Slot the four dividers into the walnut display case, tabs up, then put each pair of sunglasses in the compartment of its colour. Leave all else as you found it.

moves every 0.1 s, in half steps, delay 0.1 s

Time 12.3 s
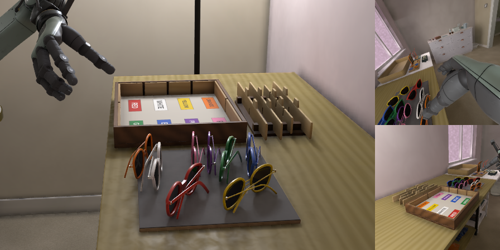C520 R449563500573560466461496408115t519487648i527625649m505626650r484626645e343576552

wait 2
Ri501500500m501500500r500488501
Ri502500500m502500500r500451492
Ri503500500m502500500r502431465
Rm502500500r503443438
Rr504475447
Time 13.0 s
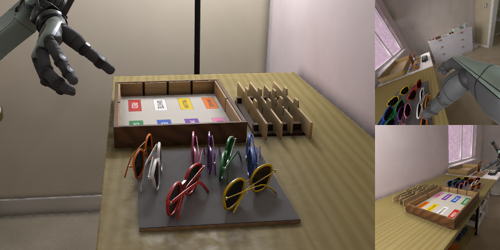C520 R449563500573560466461496408115t519487648i529625649m507626650r483573634e343576552

hold
Rr500500492
hold
B505500500
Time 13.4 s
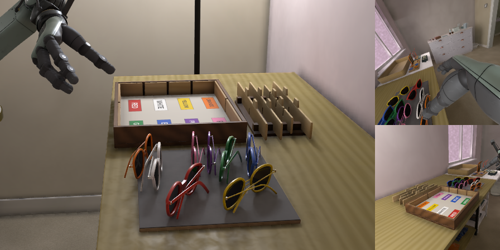C520 R449562500573560466461496408115t519487647i530625649m508626650r487549581e343576552

B516500500
B530500500
B540500500
B544500500
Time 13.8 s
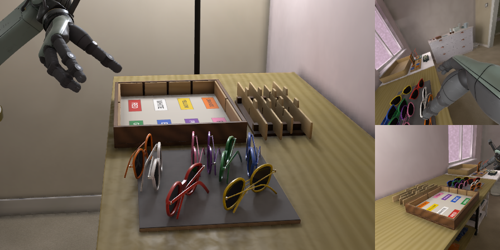C520 R455562501573560467461496408115t519487647i530625649m508626650r487548580e350576553

B540500500
B530500500
B516500500
hold
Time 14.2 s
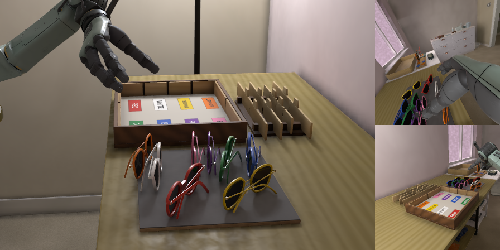C520 R473563504572560466461496408115t519487647i530625649m508626650r487548580e367576556

hold
hold
hold
hold
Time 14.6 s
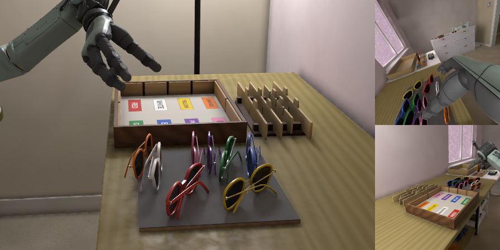C520 R473562504573560466461496408115t519487647i530625649m508626650r487548580e368576557

hold
hold
hold
hold
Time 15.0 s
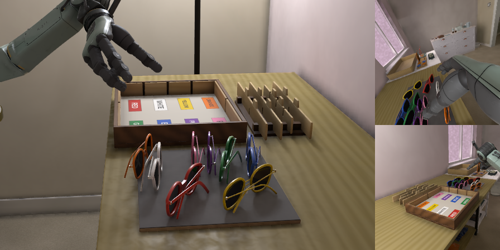C520 R474562504573560466461496408115t519487647i530625649m508626650r487548580e368576557

R502500501i500499500
R508500507497494501500t500504501i500494501m500496500
R516500516496488505500t500507501i500491501m500493500
R527500528493482508500t500509501i500489500m500490500
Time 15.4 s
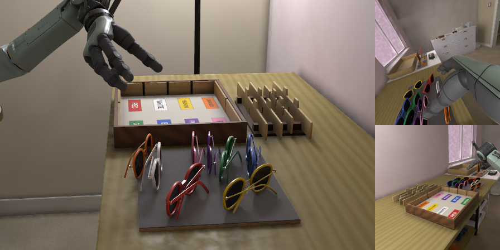C520 R475562505573560467462495407115t520488648i530622650m508625650r487548580e368576557

R539498536490476511500t500510500i500490500m500490500
R543498541489470513500t500510500i500490500m500489500
R545498544489468513500t500510500i500490500m500489500
R545498544489468515500t500510500i500490500m500489500
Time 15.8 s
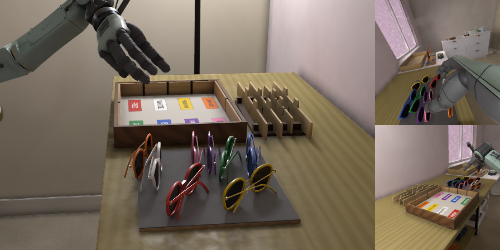C520 R482562513573564476480486403089t520501649i530608650m508611650r487548580e370576557

R546498545489468515500t500511500i500490500m500490500
R546498545489468513500t500511500i500490500m500490500
R547500543489470513500t500510500i500489500m500490500
R547498543489470513500t500510500i500489500m500489500
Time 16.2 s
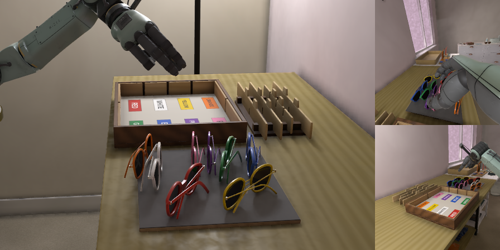C520 R492562523569571487506477403063t520514649i530595650m508598650r487548580e374576557

R546498545489468513500t500509500i500489500m500489500
R546498545489468513500t500509500i500489500m500489500
R546498545489468513500t500510500i500489500m500489500
R546496545491468514500t500510500i500494500m500489500
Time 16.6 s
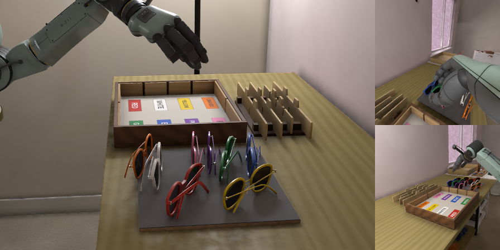C520 R503562533563578496531470410037t520526649i530580650m508583650r487548580e381574558

R546498545491468514500t500511500i500495500m500495500
R546498545489468513500t500504500m500496500
R548498545489468513500t500504500
R548498545489470513500t500504499i500498499m500497499r500500499
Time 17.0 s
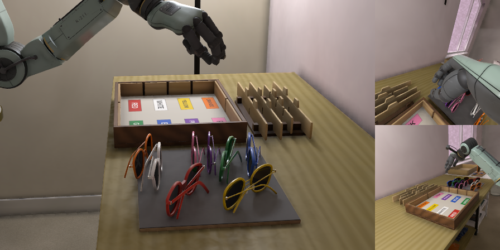C520 R513562544554584504555468423016t520538649i530572650m508574650r487548580e390572559

R548498545489470513500t500502500i500500499m500499500
R548498545489468513500i500501500
R546498545489468513500m500501500
R546498545489470513500r500500501
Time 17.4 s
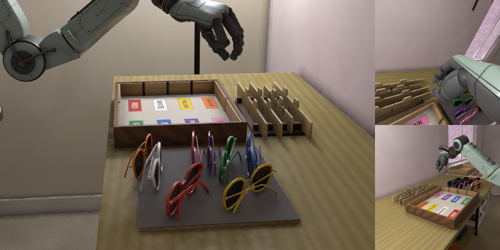C520 R523562554543590507575469441013t520540649i530572650m508572650r487548579e401568560

R548498545491470516500
R548500545491468516500
R548498545489468513500
R548498547489470513500
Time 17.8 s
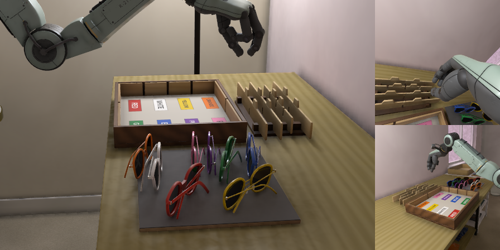C520 R535562565528596508591476467014t520539649i530572650m508573650r487548580e418559561

R548498547489470513500
R548498547489468513500
R548498547489470513500
R546500545492472512500
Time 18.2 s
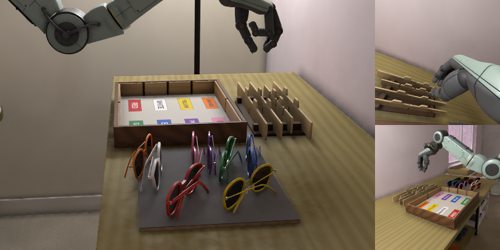C520 R544562575518598505598483488014t520539649i530572650m508573650r487548580e428551563

R541500541492474512500
R530500531493480508500
R520498521496486505500
R510500509
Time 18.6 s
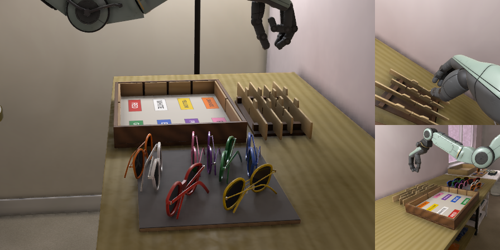C520 R552562583508600501599492508014t520539649i530572650m508573650r487548580e439539566

hold
hold
hold
R503518499
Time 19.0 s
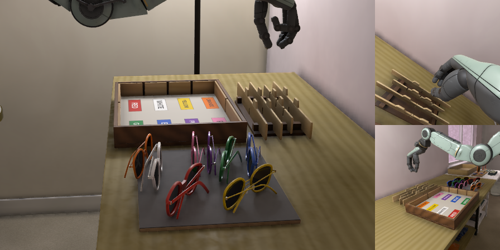C520 R554562585507600501599493511014t520539649i530572650m508573650r487548580e440537567

R504538499501500498500
R504560499499500496500
R506572500500500494500
R508580502
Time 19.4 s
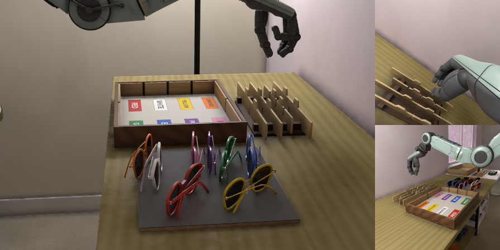C520 R555570584508600501599492511014t520539649i530572650m508573650r487548580e438539566

R508576501501502496500
R506560500500502494500
R504540499
R502520501501500498500
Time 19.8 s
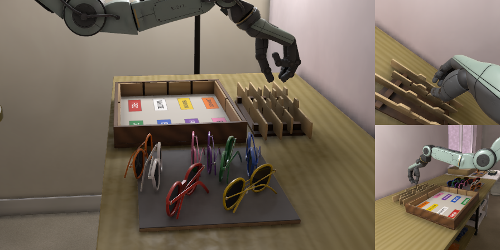C520 R556586585511599501599489510014t520539649i530572650m508573650r487548580e436542566

hold
hold
R499516497
R497532497
